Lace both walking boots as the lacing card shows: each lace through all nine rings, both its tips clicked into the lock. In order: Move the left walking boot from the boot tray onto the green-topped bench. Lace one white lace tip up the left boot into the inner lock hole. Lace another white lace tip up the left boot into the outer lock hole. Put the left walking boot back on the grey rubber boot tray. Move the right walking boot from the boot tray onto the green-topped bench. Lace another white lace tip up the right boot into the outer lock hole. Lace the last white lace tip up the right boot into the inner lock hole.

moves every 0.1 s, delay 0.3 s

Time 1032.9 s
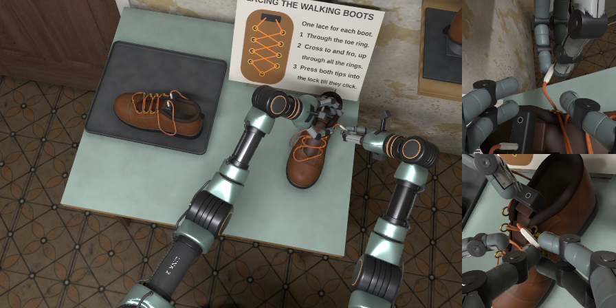C568 R584805385449568553586544527000t500493645i512508647m488504645e584788284 L574801393579561504469545416036t500527646i512474647m488474647e488789325

L501500498
L500499498
hold
hold
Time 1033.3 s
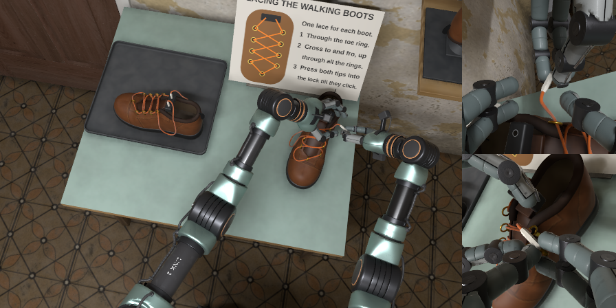C568 R584805385448567553586544527000t500493645i512508647m488504645e584788284 L577802392579561504469545416036t500527646i512474647m488474647e489788325

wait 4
L498499498
hold
hold
hold
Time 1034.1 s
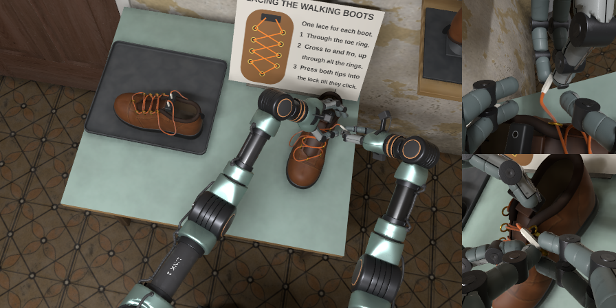C568 R584805385448567553586544527000t500493645i512508647m488504645e584788284 L577802392579561504469545416036t500527646i512474647m488474647e489788325

Lt500491500i500509500m500509500
L499499498499501500500t500498499i500502499m500502499
L498499497499501499500t500494499i500505499m500504499
L498498497499501499500t500495500i500506500m500505500
Rt500505498i500490496 Lt500496500i500504500m500504500
L498498498500501499500t500496500i500504500m500504500
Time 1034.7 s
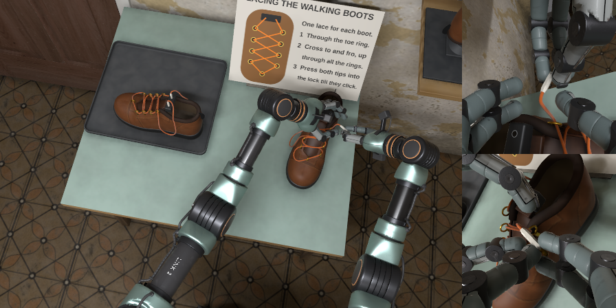C568 R584805385448567553586544527000t500493645i512508647m488504645e584788284 L577803392579561503469544416027t500523646i512479647m488479647e489788325

Lt500498500i500501500m500501500
Lt500497499i500503499m500502499
Lt500498500i500503500m500502500
Li500501500m500501500
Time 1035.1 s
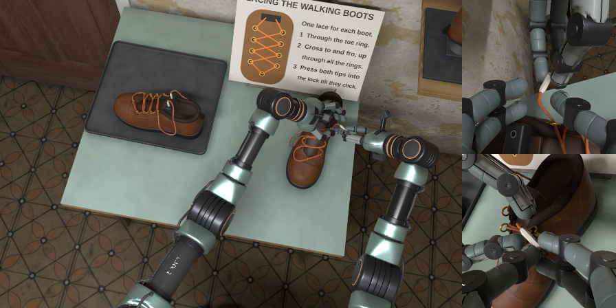C568 R584805385448567553586544527000t500493645i512507647m488504645e584788284 L576803391580560502468544416018t500518645i512483646m488483646e488788325

Lt500496499i500503499m500503499
Lt500500501i500501500m500499500
Lt500497499i500503499m500502499
Lt500497501i500503501m500502501
Li500503501
Lt500497501i500503501m500503501
Lt500495500i500505500m500504500
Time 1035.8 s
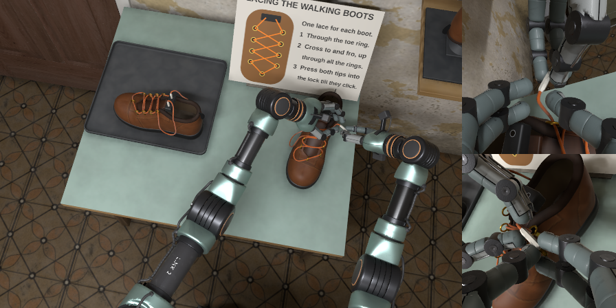C568 R584805385448567553586544527000t500493645i512507647m488504645e584788284 L576803391580560501468544416012t500514645i512487646m488485646e488788325

Lt500495500i500505500m500505500
Lt500495500i500506500m500505500
Lt500495500i500506500m500505500
Lt500500499i500501499m500505500
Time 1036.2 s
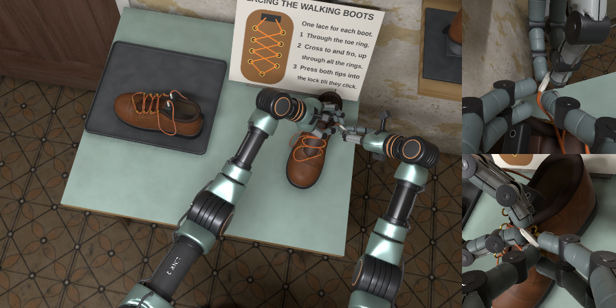C568 R584805385448567553586544527000t500493645i512507647m488503645e584788284 L576803391580560501468544416002t500509646i512491647m488489646e488788325

Lt500500499m500505500
Lm500506500
Lm500506499
Lt500495498i500504499m500503498
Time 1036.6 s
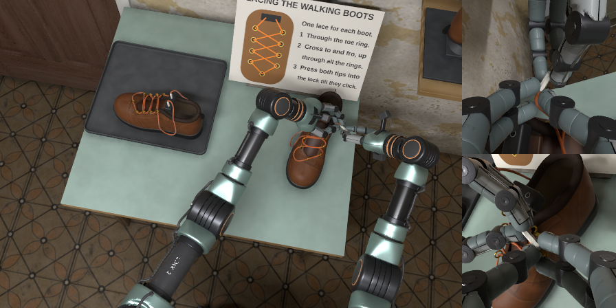C568 R584805385449568553586544527000t500493645i512507647m488504645e584788284 L576802391580560501468544416000t500508646i512493648m488493647e488788325

Lt500492497i500507498m500504497
Rt500505498i500492497 Lt500491496i500507497m500505496
Rt500502499i500497499 Lm500506497
Rt500499500i500501500m500501500
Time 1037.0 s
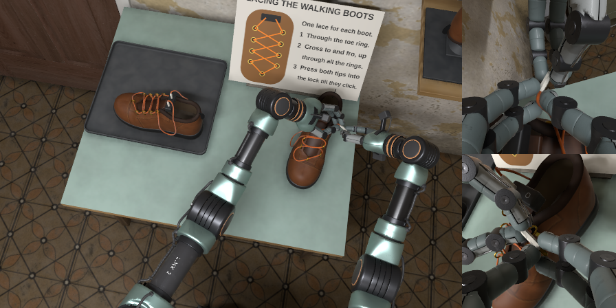C568 R584805385448567553586544527000t500493645i512507647m488503645e584788284 L576803391580560502468544416000t500508646i512493647m488496647e488788325

Rt500498500i500502500m500502500
Rt500497500i500503500m500504500
Rt500496499i500504499m500505500
Rt500495500i500504499m500505501
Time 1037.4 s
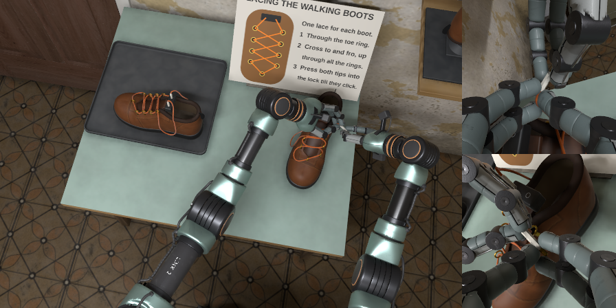C568 R584805385448567553586544527000t500492646i512509648m488504645e584788284 L576803391580560502468544416000t500507645i512494647m488496646e488788325

Rt500497500i500502499m500505501
Ri500501500m500504501
R501499497
R504498495
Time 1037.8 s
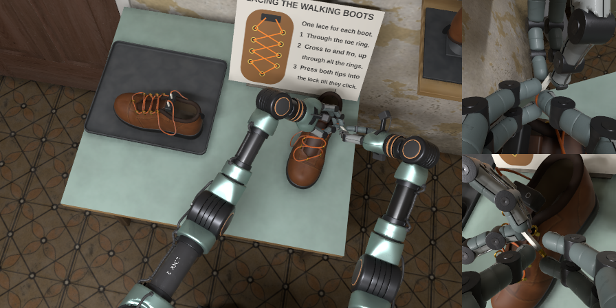C568 R584805385448567553586544527007t500487645i512512647m488509645e584788284 L576803391580560501468544416000t500506645i512494646m488496646e488788325

R507498492m500501501
R508498491
R507498492
R504498495
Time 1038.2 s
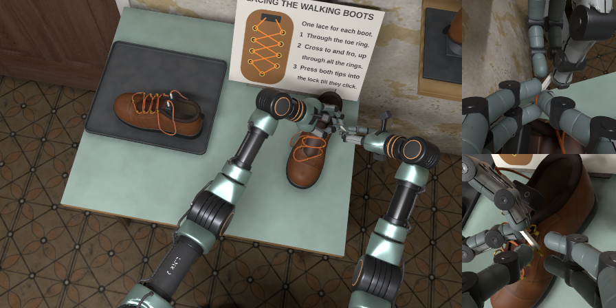C568 R585805384449568553586544527009t500486645i512513647m488512646e585789283 L576803391580560501468544416000t500506645i512494646m488496646e488788325

hold
R500499498
hold
hold
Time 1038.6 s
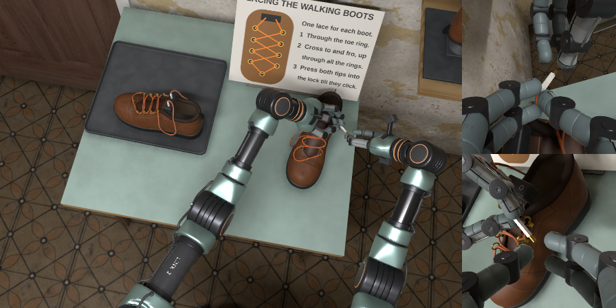C568 R588804382448567553586544527009t500486645i512513647m488513647e586790282 L576803391580560501468544416000t500506645i512494646m488496646e488788325

R500498497501499497500t500501500i500499500 L499497498496499499500
R501498496501499493500 L498495498492498497500
R501498495501498488500 L496491497487497495500
R502498495502497483500 L495490496483496493500
R503497494502496480500 L495488496480495492500
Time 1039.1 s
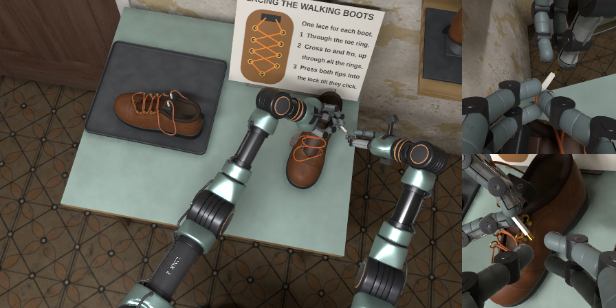C568 R588804382450569553587542528009t500487645i512513647m488513647e586791282 L576802391580560500469541414000t500506645i512494646m488496646e488787325

R504498493502496479500 L495488495478494491500
R504497494502496480500 L495486494477494491500
R504498494502496482500 L494488494477494491500
R503498495501498487500 L494487495478494491500
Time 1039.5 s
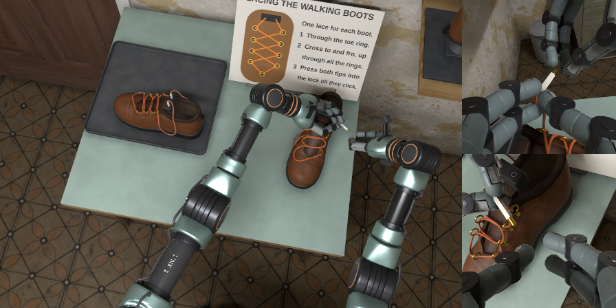C568 R590804379468579552593516533008t500487645i512512647m488513647e582794283 L575797391586550490479516404000t500506645i512494646m488496646e485782328

R501499497500499491500 L495489494478494491500
L495488494478495491500
L495488494478495490500
L496485494481494487500
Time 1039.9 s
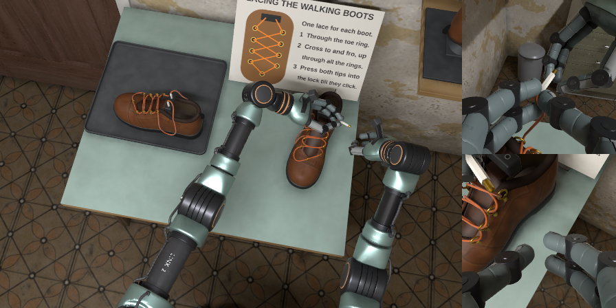C568 R592804378483584552593497536008t500487645i512512647m488513647e578796284 L573792389592535484488485402000t500506645i512494646m488496646e482785329

L498484493486493484500
L499481493492491480500
L500477492498490476500
L501475492501489473500
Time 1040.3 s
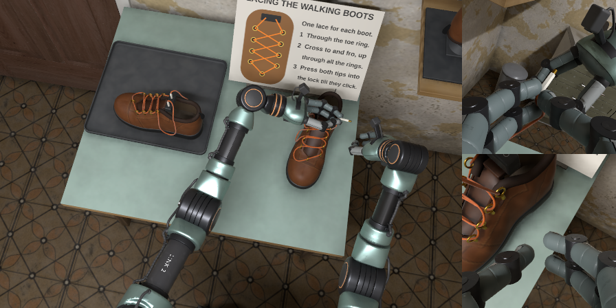C568 R592804378484584551593496536008t500487645i512512647m488513647e578796284 L572787388597518483491462408000t500506645i512494646m488496646e481793328

L502474492503489472500
L502471492503489474500
L502465492502490477500
L501459491501492482500
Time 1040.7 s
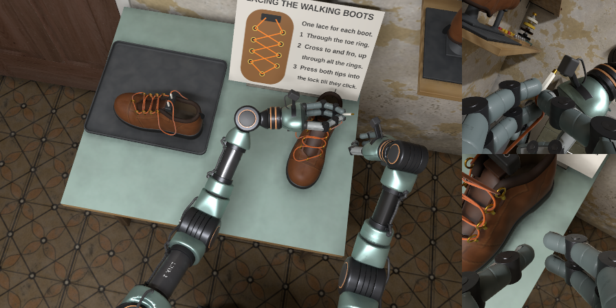C568 R592804378484584551593496536008t500487645i512512647m488513647e578796284 L572776385598480499491461408000t500506645i512494646m488496646e480814319

L501453490500494486500
L501450490500495490500
L502453493501494492500
L505466503504492496500
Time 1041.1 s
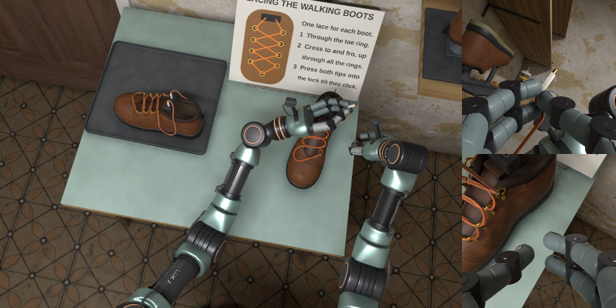C568 R592804378484584551593496536008t500487645i512512647m488513647e578796284 L573759382588454510492463407000t500506645i512494646m488496646e485818313

L510482515508490500500
L516499529513487505500
L519513538516484510500
L518520539516485513500
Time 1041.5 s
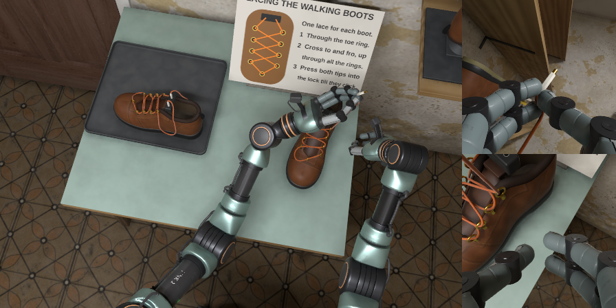C568 R592804378484584551593496536008t500487645i512512647m488513647e578796284 L575745384584448517499469405000t500506645i512494646m488496646e490813314

L515520533515487513500
L511522525515490516500
L507527518515492523500
L503530512515494529500
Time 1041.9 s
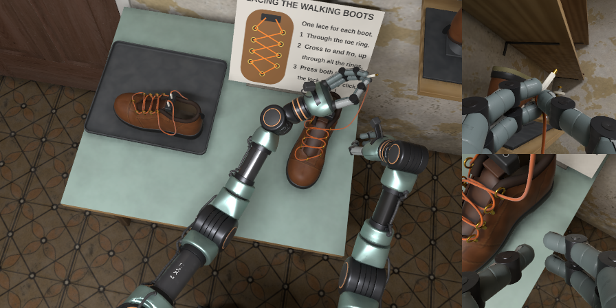C568 R592804378484584551593496536008t500487645i512512647m488513647e578796284 L584752399587456522521493403000t500506645i512494646m488496646e490797321

L501532506514496532500
L499533504514496534500
L499533503514497534500
L498530502515498533500
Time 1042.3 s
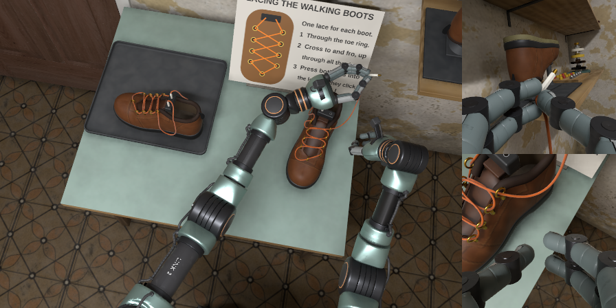C568 R592804378484584551593496536008t500487645i512512647m488513647e578796284 L587763405595478523528521406000t500506645i512494646m488496646e489789325

L497525500516500533500
L495517497518502531500
R499499499501499500500 L493507496520505530500
R499498500504498502500 L491503494520507528500t500494497i500505498m500504498
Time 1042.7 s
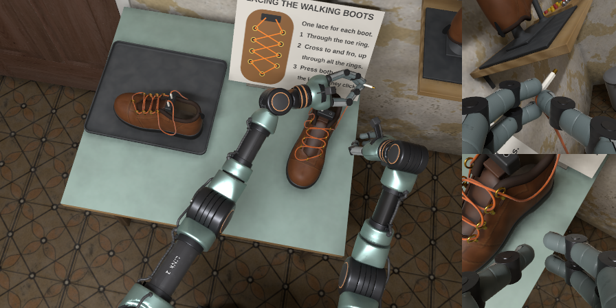C568 R592804378484584551593496536008t500487645i512512647m488513647e578796284 L587778407595517526514552416000t500506645i512494646m488496646e488783326

R498498502507495504500 L489499493521508528500t500495498
R497498506512491507500 L489501492521508528500i500504499m500503499
R496497510517487511500 L490500492522508528500t500496498
R495496511521486513500 L491500492521508528500t500495498
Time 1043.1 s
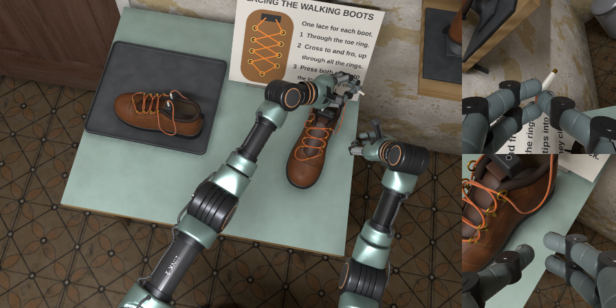C568 R591803379480581555592496539008t500487645i512512647m488513647e579798283 L583782407583548530478576439000t500506645i512494646m488496646e490769325

R495497512522485514500 L490501493520509529500t500497499i500503499m500502499
R494496512522484514500 L490499493519509529500t500496499m500503499
R494496512521485513500 L489502492518509527500t500497499m500502499
R496496510517488511500 L490506491514506522500t500496498m500503499
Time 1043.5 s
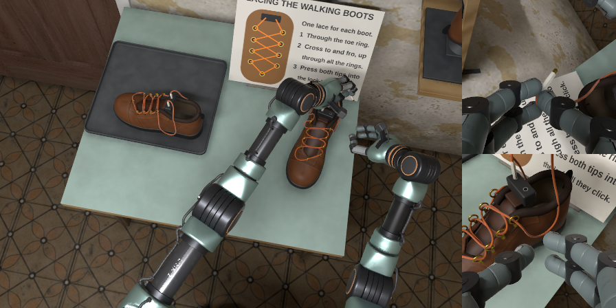C568 R589802384457559568583497556008t500487645i512512647m488513647e585803279 L580783406564566539442575469000t500507645i512494647m488496646e494764321

R497498507512492508500 L490512492509503517500
R497498503507496504500 L492515493504500512500t500495498i500504499
L493517492501498508500t500496499i500503499
L493515493499497505500m500502499
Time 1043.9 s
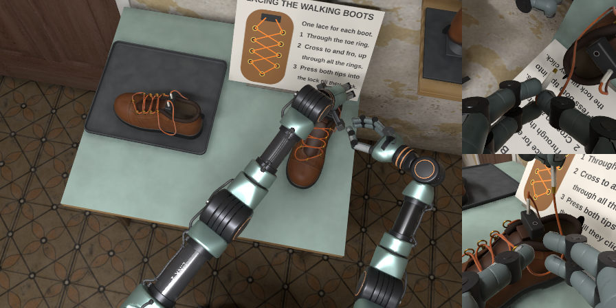C568 R588801389438534570573493568008t500487645i512512647m488513647e589799278 L576786404546574550419557491000t500507645i512494647m488496646e498769318

L494513494499498504500
R499499499 L496508496499499503500m500503499
L497505497
L498500498500499500500
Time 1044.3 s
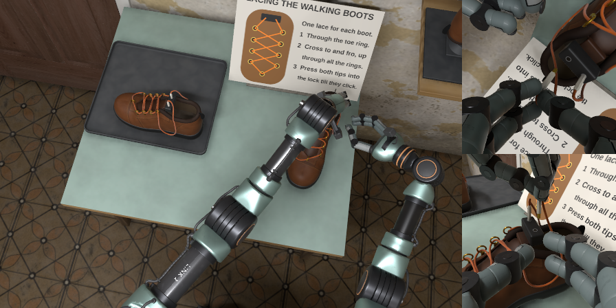C568 R587800389436531571572491569008t500487645i512512647m488513647e589799278 L573792402538577551414550489000t500506646i512494647m488495647e500775317

Lt500496498
hold
hold
hold
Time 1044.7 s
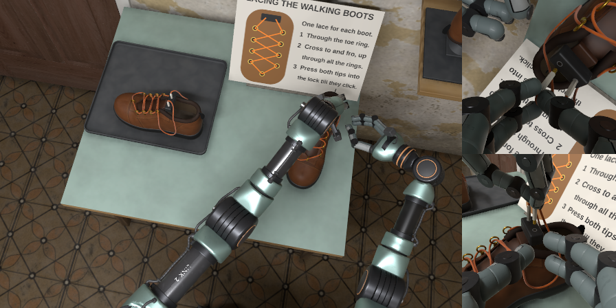C568 R587800389436531570572492569008t500487645i512512647m488513647e589799278 L573794402536578551413548488000t500506646i512494647m488496647e501775317

L498500498501501500500
L498502499i500504499
L498503499502500501500
L498503499
L498504498501500500500
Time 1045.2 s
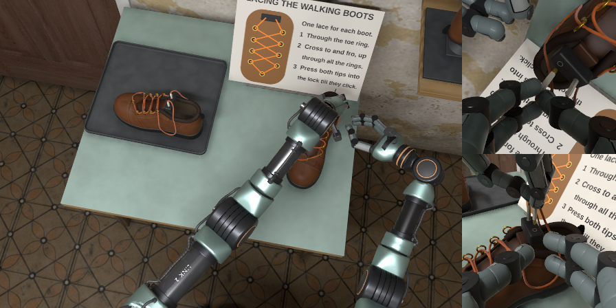C568 R587800389436531570572492569008t500487645i512512647m488513647e589799278 L573794402537578551413548489000t500506646i512494647m488496647e501776317

L498504498
L498503498
hold
hold
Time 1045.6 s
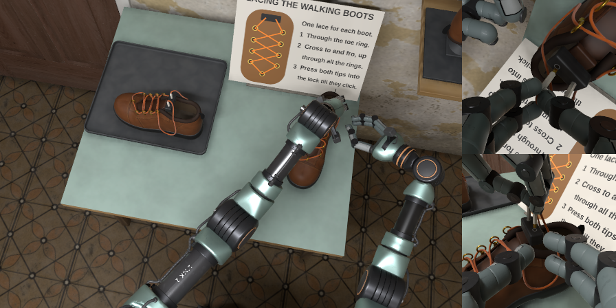C568 R587800389436531570572492569008t500487645i512512647m488513647e589799278 L573796402536577553413548489000t500507646i512494647m488496647e501780316

L499500499
hold
hold
Lt500495498i500505498m500504498
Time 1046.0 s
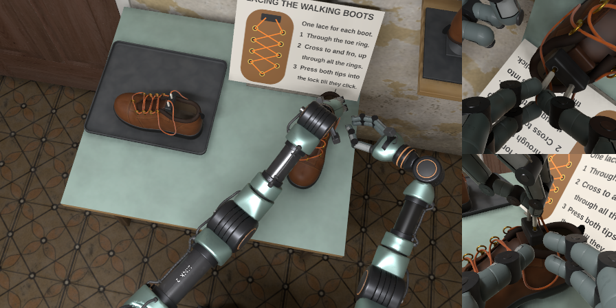C568 R587800389436531570572492569008t500487645i512512647m488513647e589799278 L573796402536577553413548489000t500506646i512494647m488496647e501780316

Lt500491496i500508497m500507497
L498501499t500486493i500511495m500511495
hold
L498503499t500485492i500512494m500511494
L499503499t500483491i500515493m500513494
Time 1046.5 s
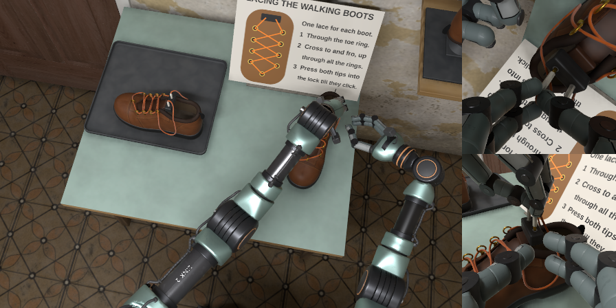C568 R587800389436531570572492569008t500487645i512512647m488513647e589799278 L573797402536577553413548489000t500506645i512495647m488497646e501780316

L499503499t500480488i500517491m500515492
Lt500479487i500519490m500517491
Lt500477485i500521489m500518490
Lt500475483i500523487m500520488
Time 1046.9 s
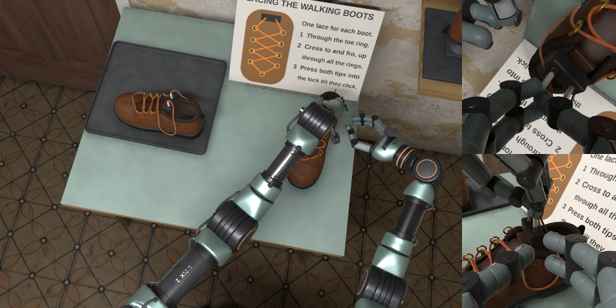C568 R587800389436531570572492569008t500487645i512512647m488513647e589799278 L573797402536577553413548489000t500504645i512495647m488498646e501780316

L498502499
Lm500518489
hold
hold
